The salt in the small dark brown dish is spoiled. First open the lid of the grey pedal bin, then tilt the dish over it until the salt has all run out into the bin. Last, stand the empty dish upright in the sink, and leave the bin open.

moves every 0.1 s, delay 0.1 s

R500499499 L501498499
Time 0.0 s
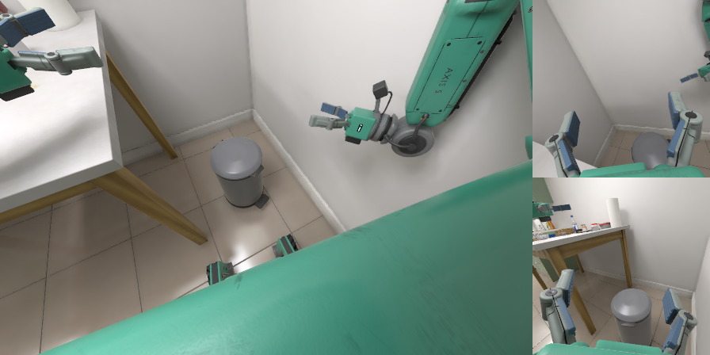C559 R529577348410507543543536583116e565490336 L422531334560507579578513439116e354489224

B500504502
B501515509
R500498499 B501531517
B502546525
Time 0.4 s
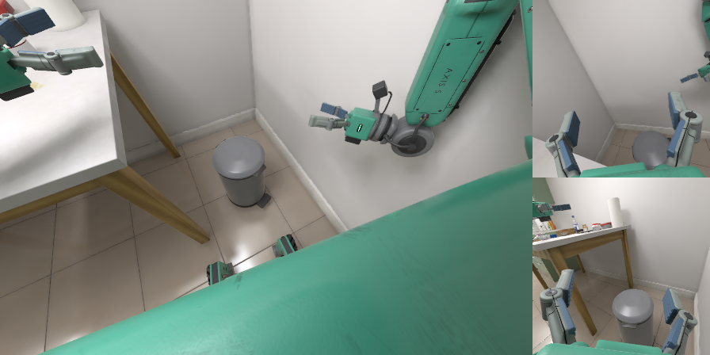C559 R528578348410507543542537583116e565490336 L422530334560508579578514439116e353489224

B502557531
B502563535
B501562535
B501557533
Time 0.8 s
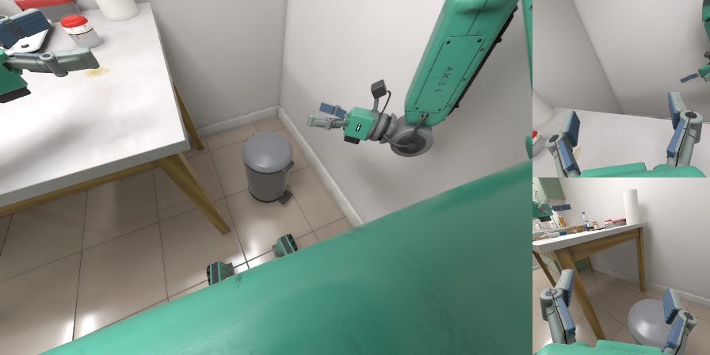C559 R528577348410508543543536583116e564489336 L421531334560507579579513439116e353490223

L504498500 B501548529
B501537522
L505498501 B501522514
hold
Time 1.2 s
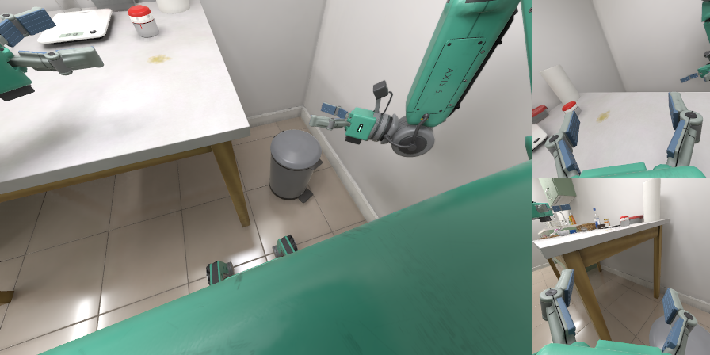C559 R530576349410508543543536583116e568490337 L423531335561507579578513439116e357489225

hold
hold
hold
hold
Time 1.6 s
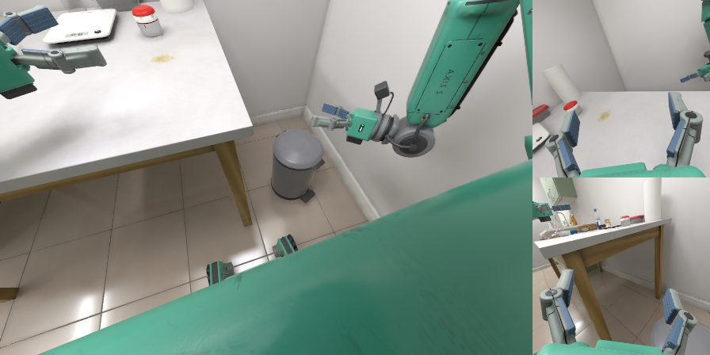C559 R529577348410507543543537583116e566490337 L423530335560508579578513439116e354488224

hold
hold
hold
hold
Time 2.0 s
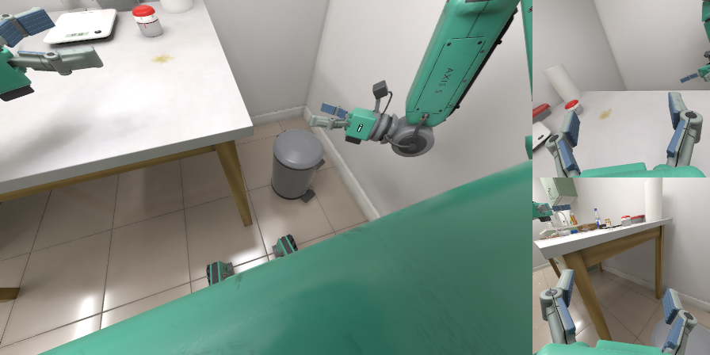C559 R529577348410507543543536583116e565490336 L422531334560507579578513439116e354489224

hold
R504505500500501499460e511504502
R509513500500501497460e521509504
R515523501500502495460
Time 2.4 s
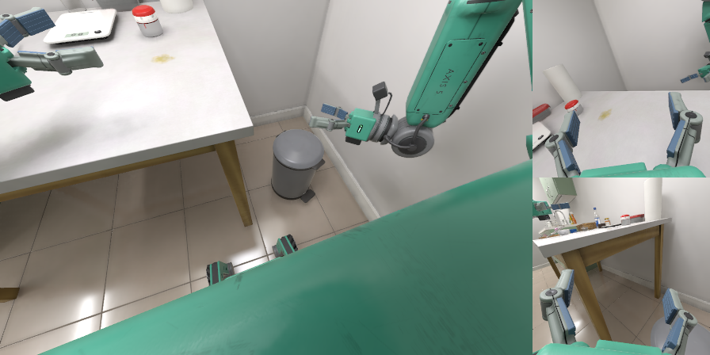C559 R530578348411508544544536582116e567490337 L422531334560507579578513439116e354489224

R519531502500503493500
R522540503500504491460
R526546503500505490460e506538514
R528548503501506490460e504541514
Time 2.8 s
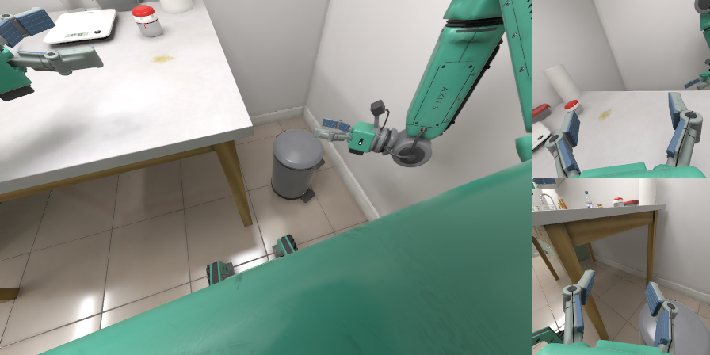C559 R539595350415519549552530580076e574503342 L422531334560507579578513439116e354489224

R529549502501506489460e507541511
R528549503500505489460e508540508
R528550503500505489460e506539507
R528549503500505489460e505540505
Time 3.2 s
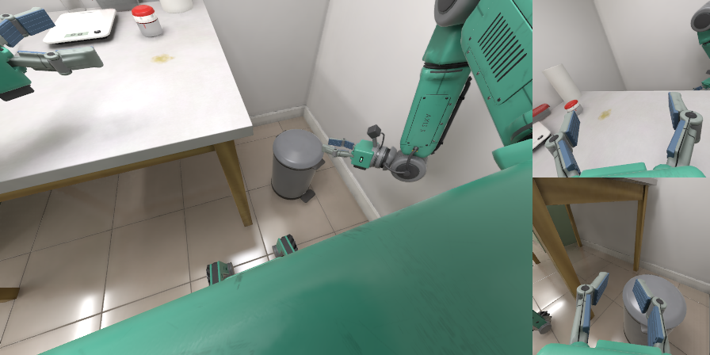C559 R550616351422530555561521576025e576520346 L422531334560507579578513439116e354489224

R529549502500506489500e507539503
R529549503500506489500e508539501
R528549503500506489500e507539499
R527549503500505489500e505537498
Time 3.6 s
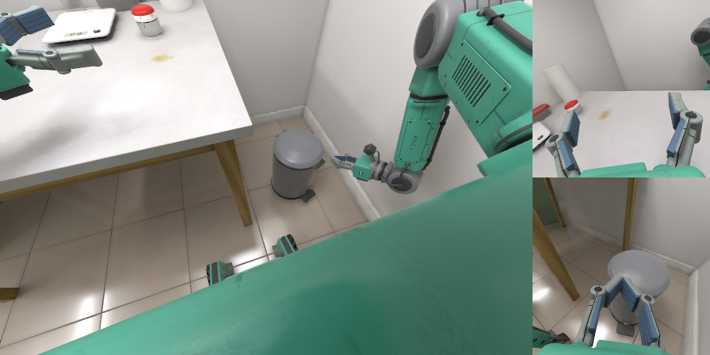C559 R562636353432541561569511571000e580536347 L422530334560507579578513439116e354489224

R525548503500505490500e504538496
R519546505500504492500e502536495
R513544506500504493500e501534494
R505542508500503495500e498534493
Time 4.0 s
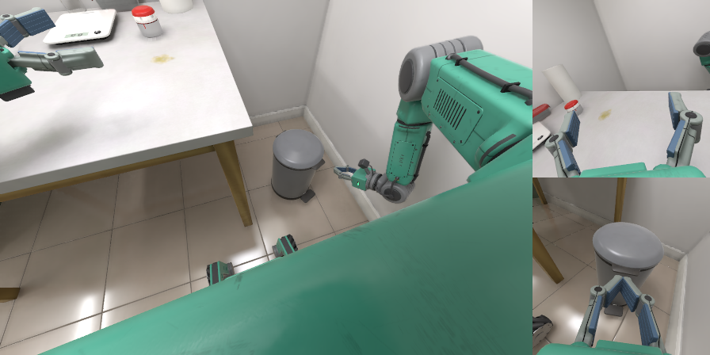C559 R570657355440548564574502567000e581553344 L422531334560507579578513439116e354489224

R499540508e495533492
R494534508
R494528507
R495520505
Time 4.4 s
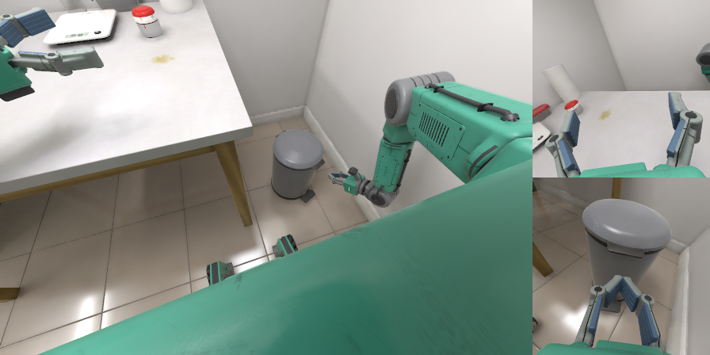C559 R569672358442549565575501566000e580565341 L422531334560507579578513439116e354489224

R496513504
R497506502500500499500
hold
hold
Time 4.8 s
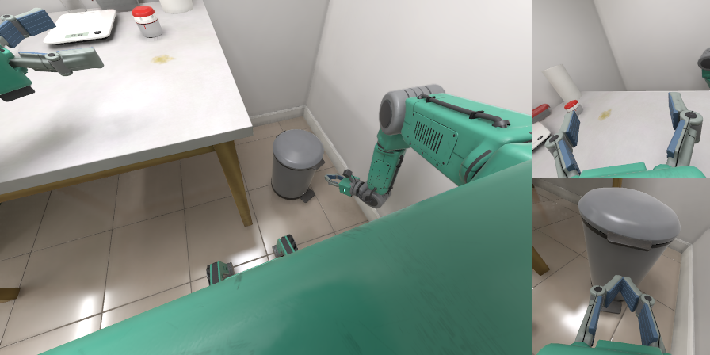C559 R567677359442549565575500566000e580569340 L422531334560507579578513439116e354489224

hold
hold
hold
R500497499
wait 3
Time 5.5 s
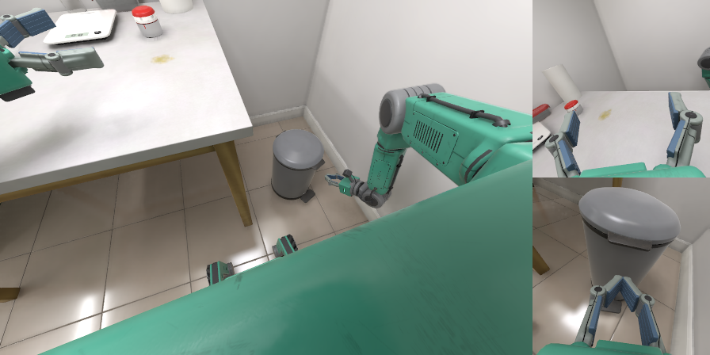C559 R567676359442550565575500566000e579568340 L422531334560507579578513439116e354489224

R498499502
R495500505
R491501509500499500500
R489501511e490499502
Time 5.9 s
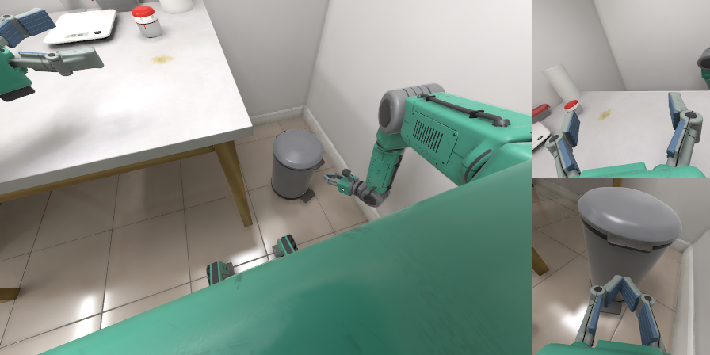C559 R566677361442550565575500567000e579568340 L422531334560507579578513439116e354489224

R488500513500499500500e488500502
R487500514
R488497514
R490495511
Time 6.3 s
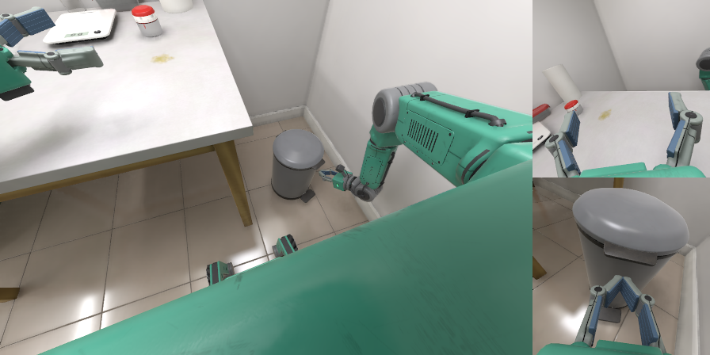C559 R561677367442550564574500567000e575567341 L422531334560507579578513439116e354489224

R493491508
R495488505
R497484503
R498481501
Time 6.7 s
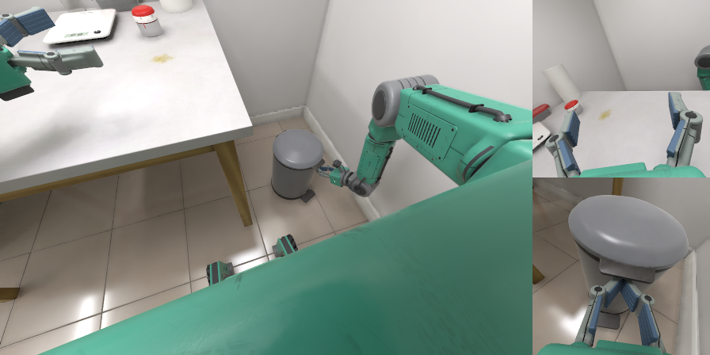C559 R558674369442550564574500567000e574565342 L422531334560507579578513439116e354489224

R499478501
R498476502e496478506
R496473504
R494471507
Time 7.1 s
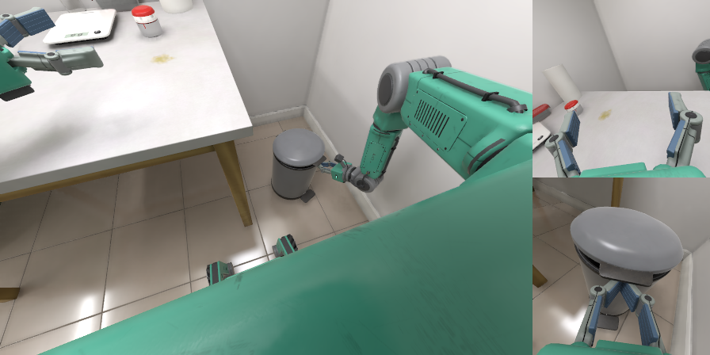C559 R558664370442550564574500567000e573554345 L422531334560507579578513439116e354489224

R490468510500499500500
R487466513
R485464516499500499500e487462505
R483463519499500499500 Le500501501
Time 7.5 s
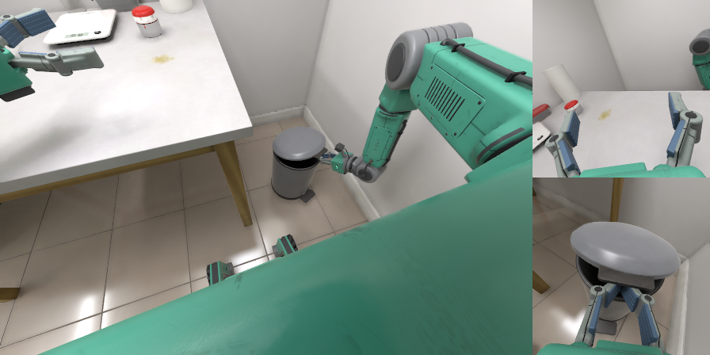C559 R554651374442551563574500567000e571540347 L422530334560507579578513439116e354489224

R481462521498500498500
R479461523498500498500
R478464524498500498500
R476464525498499498500
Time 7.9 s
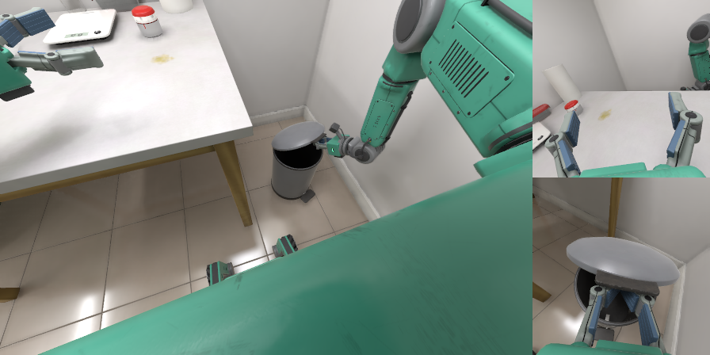C559 R546637383444555562574500567000e565523347 L422531334560507579578513439116e354489224

R475466527497499497500e478464493
R475469528497500497500
R474473529497500497500
R473476529497500498500
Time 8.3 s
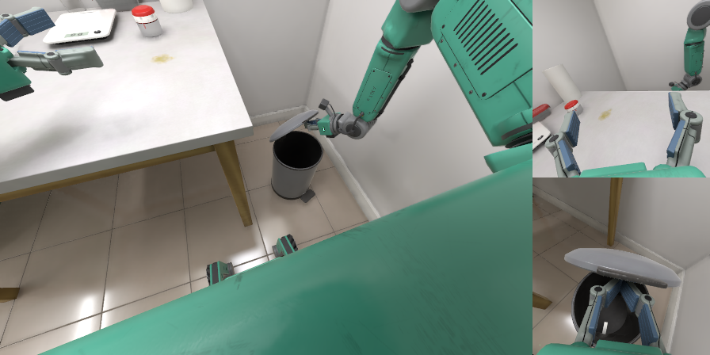C559 R536625394446560559574500568000e558510344 L422531334560507579578513439116e354489224

R474479529498500498500
R475482527498500498500
R477486524498500498500
R479489522
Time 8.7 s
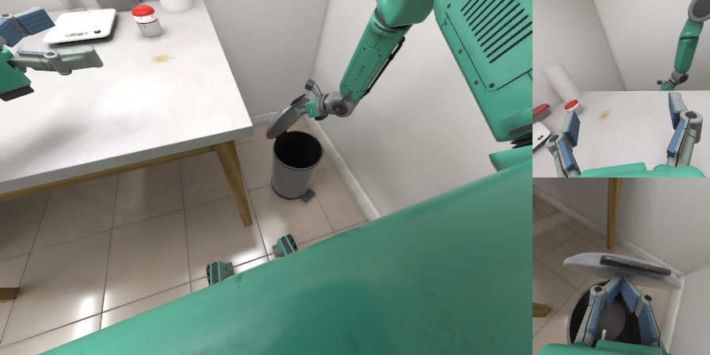C559 R526618405447563557574500568000e554505342 L422531334560507579578513439116e354489224

R483492519499500499500e490504500
R487494515e492504500
R491496510
R494497506
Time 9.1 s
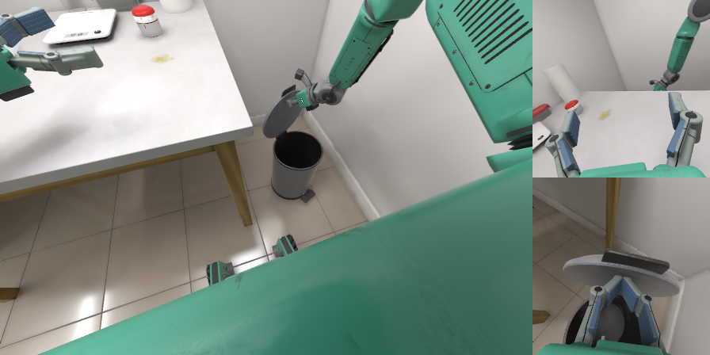C559 R519616412448564556574500568000e551506342 L422531334560507579578513439116e354489224

R497498503
hold
hold
hold
R503493497500502500500
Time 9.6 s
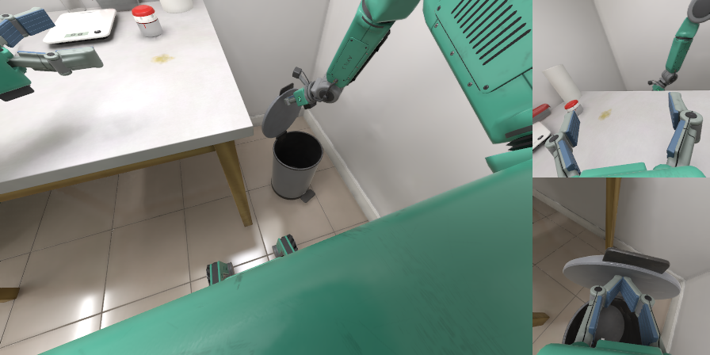C559 R518616413448564556574500568000e551506342 L422531334560507579578513439116e354489224

R506487494499504499500
R508478490499507499500
R511472487498509499540
R514465484498511499540
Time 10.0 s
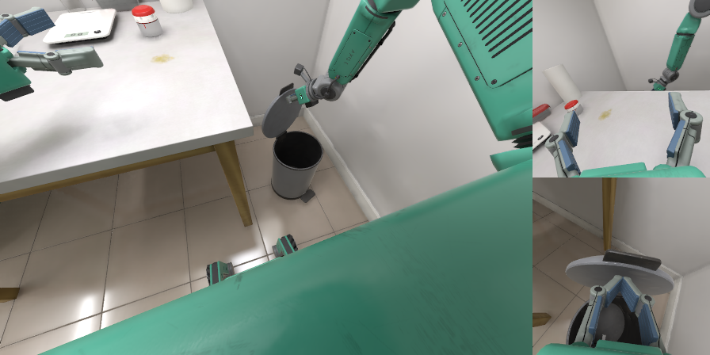C559 R520610411453565559578500562000e549497338 L422531334560507579578513439116e354489223

R516460482498513499540
R516457481498514499540
R517457481497514499540
R517457480497514499540
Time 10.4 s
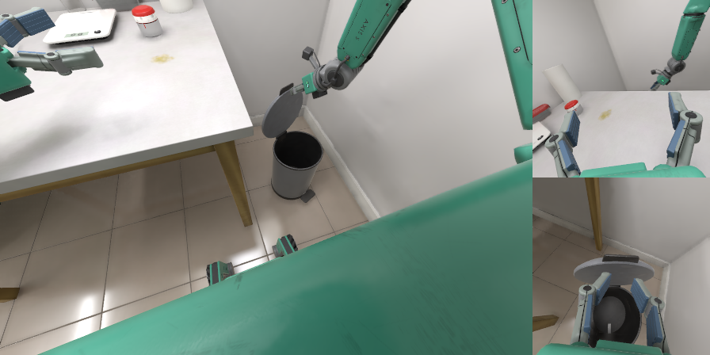C559 R526596405463567564587501549041e546484330 L422531334560507579578513439116e354489224

R518458480497515499540e481466463
R517457480497515499537e476469460
R516458481497514498500e482472460
R515462483498512498500e493475465
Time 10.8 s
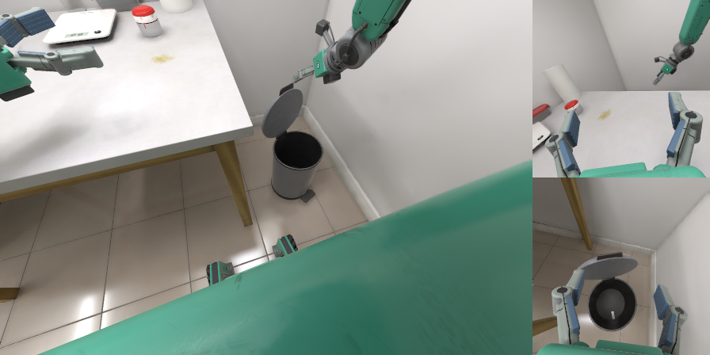C559 R534577396480571567596501528115e538466310 L422531334560507579578513439116e354489224

R514469486498510499500e497481471
R511477489498508500500e497487478
R508483493499506500500
R504490496
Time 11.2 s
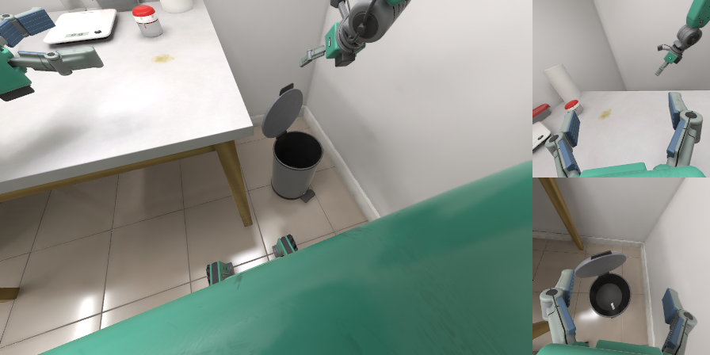C559 R539565390490573568599500515116e537459300 L422531334560507579578513439116e354489224

hold
hold
hold
hold
hold
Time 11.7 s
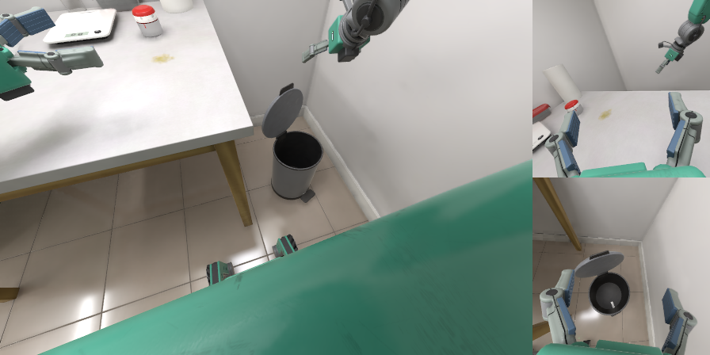C559 R539564390491573568599500513116e537459299 L422531334560507579578513439116e354489224

R501496500e500498502 L501495499e500497502
R501490499e500492502 L501490499e500492502
R501483499e500485502 L501483499e500485502
R501478499e500480502 L502478499e500480502
R501473500e502477501 L501473500e501477501
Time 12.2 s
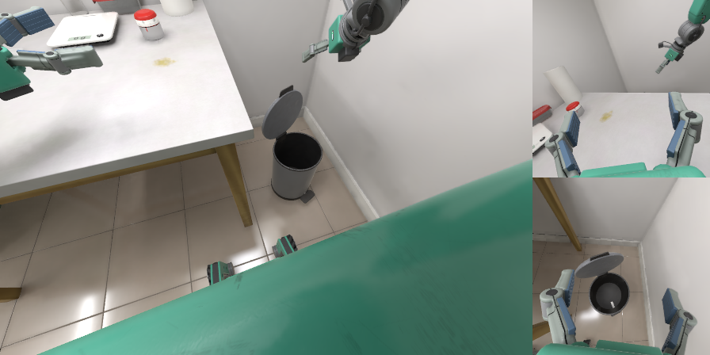C559 R539564390491573568599500513116e538457299 L422530334560507579578513439116e354488224

R501470500e505475499 L501470500e501476500
R501473499e504477500 L501472499e501477500
R501476499e501479502 L502475499e500478501
R501478500e499480503 L502478499e500479502
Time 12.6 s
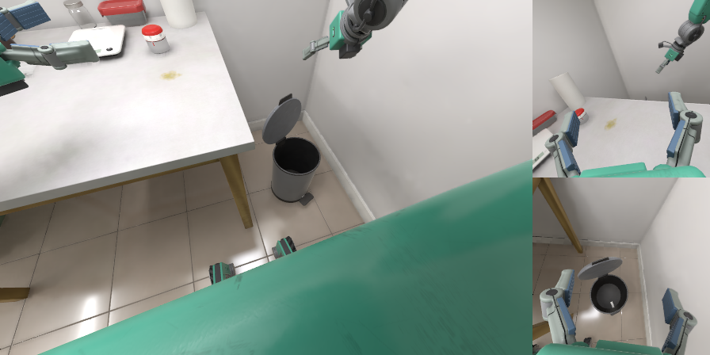C559 R539562390491573568599500513116e539456298 L422529334560507579578513439116e354487223

R501477500e500479502 L501477499e500479502
R501478499e499480503 L501478499e500479503
R502477499e500479502 L501476499e500478502
R501477500e500479502 L502477500e501478503
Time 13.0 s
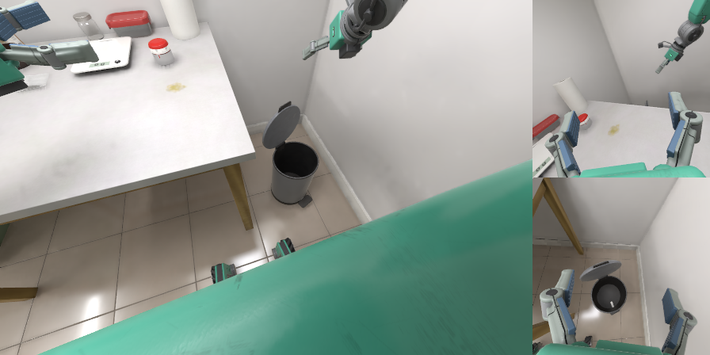C559 R539562390491573568599500513116e539458298 L422529334560507579578513439116e354488223

R501477500e500479502 L502477500e500479503
R501477499e500479502 L502477499e500479503
R502478499e499480502 L501477499e500479502
R501478499e499480502 L501477499e500479502
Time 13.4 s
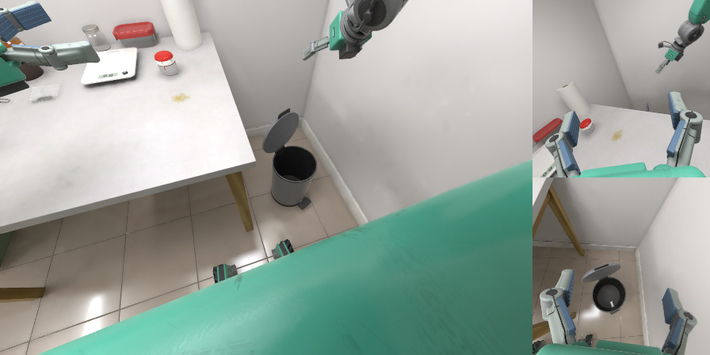C559 R539562390491573568599500513116e539458298 L422529334560507579578513439116e354489223

R501478499e499480503 L502477499e500479503
R501480500e497481504 L502480499e500479504
R501485500e495485506 L502485499e500482505
Re496493505 L501492500e500490504
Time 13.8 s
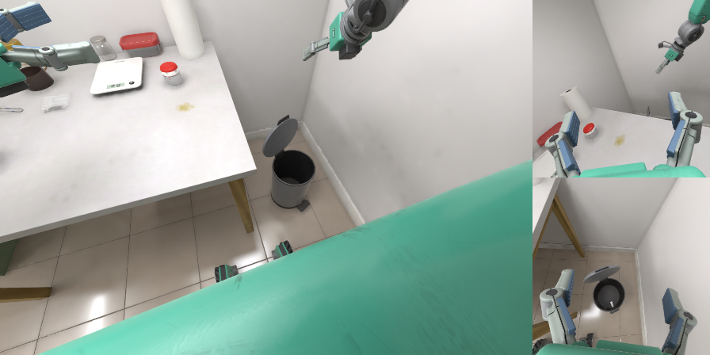C559 R539563390491573568599500513116e538458299 L422530334560507579578513439116e354488224

hold
R502499499
hold
hold
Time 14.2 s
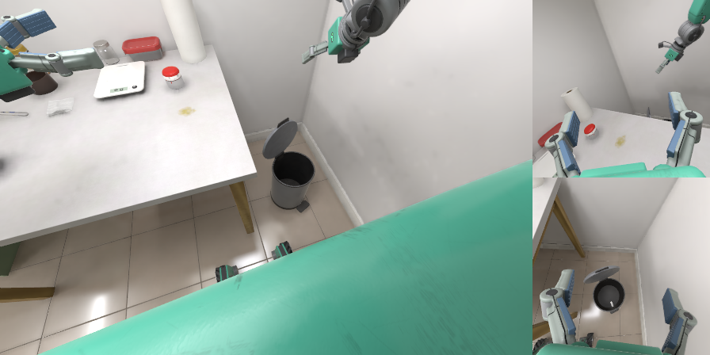C559 R539564390491573568599500513116e538459299 L422531334560507579578513439116e354489224

hold
B501503501
B502508502
B505514504
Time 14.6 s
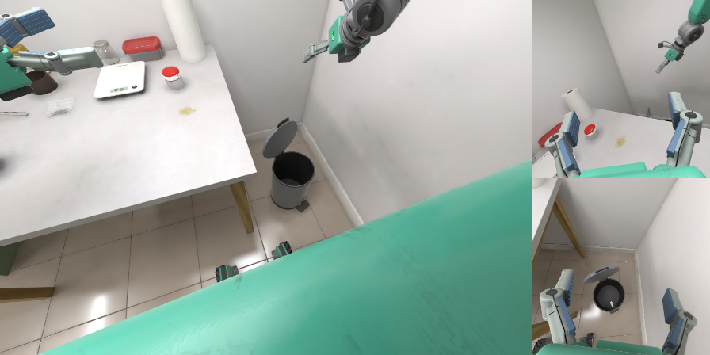C559 R539564390491573568599500513116e536459299 L422531334560507579578513439116e353489223

B507521507
B510528509
R496497498 B512534511
R497497498500501499500 B514540513
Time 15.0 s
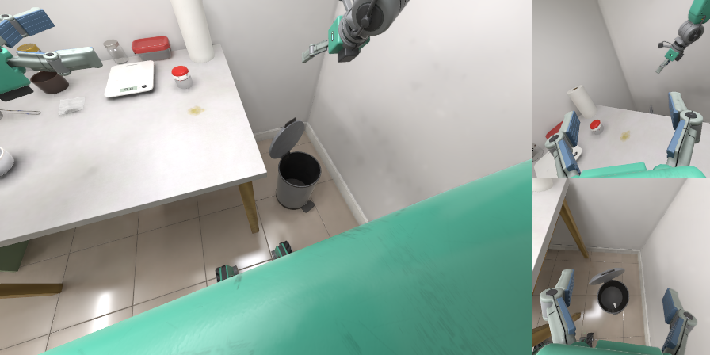C559 R538564390490573568599501513116e533459298 L421530334560507579578513439116e350489222

B515545515
B517551517
R499497498 B519555519
B521560520
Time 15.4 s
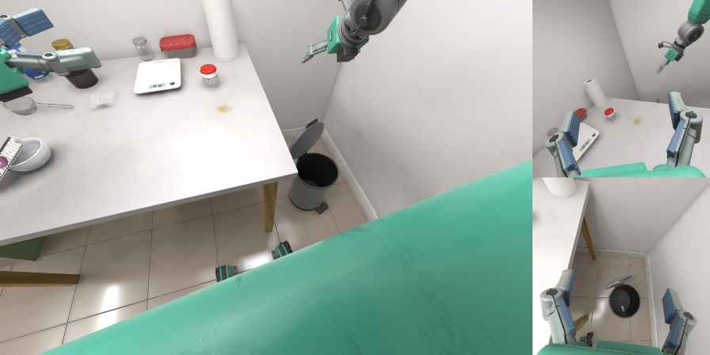C559 R538564390492573568599500512116e532459298 L421531334560507579578513439116e350489222

B522563521
B523567522
B523569523
B524571524
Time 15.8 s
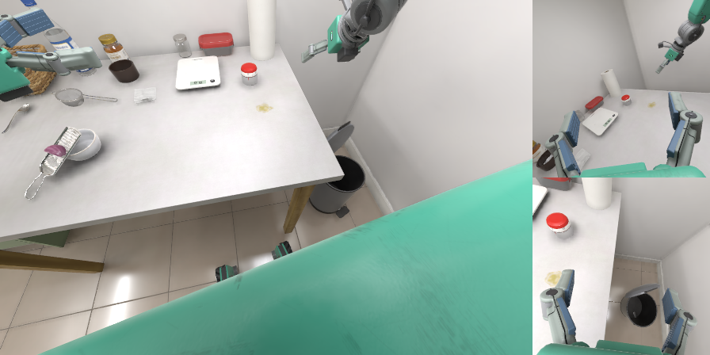C559 R539564390492573568599500512116e536459298 L421531334560507579578513439116e353489223

B524572524
B525574524
B524573524
B524572524
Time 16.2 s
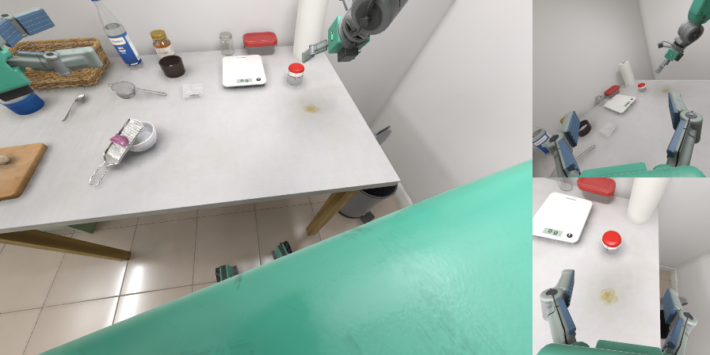C559 R539564390492573568599500512116e537459298 L422531334560507579578513439116e354489223

B524571524
B524569523
B522566522
B521563521
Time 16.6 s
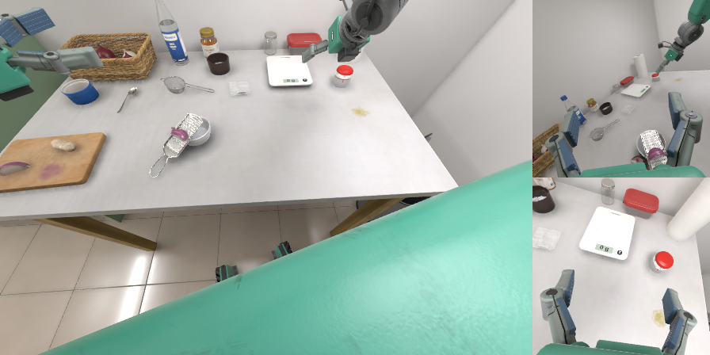C559 R539564390492573568599500512116e533459299 L422531334560507579578513439116e351489222

B520559520
B519555519
B517550517
B515544514
